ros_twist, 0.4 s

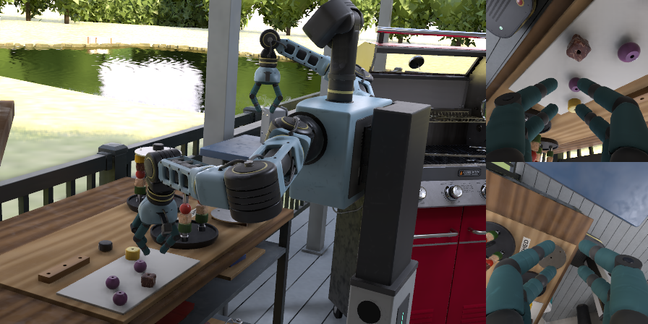R 442 -372 339, -1 0 -100, -88 -48 0, 27, tips 19 -22 131, 19 22 131, -19 22 131, -19 -22 131. L 346 334 107, 27 -22 -94, 63 77 0, 22, tips 19 19 131, 19 -19 131, -19 -19 131, -19 19 131. Base. Camera -467 1403 639, 47 -85 -24, -87 -50 6

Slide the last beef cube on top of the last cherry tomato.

right_twist: {linear: {x: 0.000, y: 0.000, z: 0.000}, angular: {x: 0.00, y: 0.00, z: 0.00}}
right_gripper: {position: 0.027}
right_thumb: {thumb_x: 0.000, thumb_y: 0.000, thumb_z: 0.000}
right_index: {index_x: 0.000, index_y: 0.000, index_z: 0.000}
right_middle: {middle_x: 0.000, middle_y: 0.000, middle_z: 0.000}
right_ring: {ring_x: 0.000, ring_y: 0.000, ring_z: 0.000}
left_twist: {linear: {x: -0.015, y: 0.042, z: -0.015}, angular: {x: 0.00, y: 0.00, z: 0.17}}
left_gripper: {position: 0.022}
left_thumb: {thumb_x: 0.000, thumb_y: 0.000, thumb_z: 0.000}
left_index: {index_x: 0.000, index_y: 0.000, index_z: 0.000}
left_middle: {middle_x: 0.000, middle_y: 0.000, middle_z: 0.000}
left_ring: {ring_x: 0.000, ring_y: 0.000, ring_z: 0.000}
cmd_vel: {linear: {x: 0.000, y: 0.000}, angular: {z: 0.000}}
